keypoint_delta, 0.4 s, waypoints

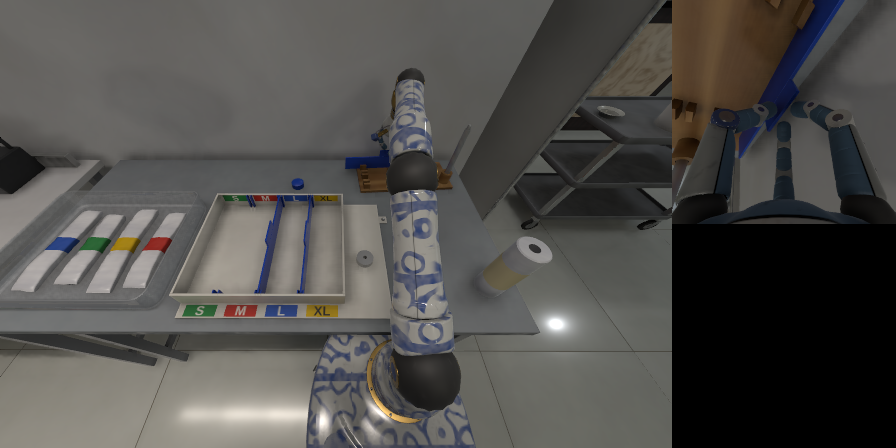R 198 472 731, 2 95 32, -7 -32 95, 19, tips 0 -18 146, 15 9 146, -15 9 146. Base. Head 0 52. Camera 569, 0 78 62, 100 0 0

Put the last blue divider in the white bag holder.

R500513501500502494500500503i500500500m500500500 B500500500 E499499
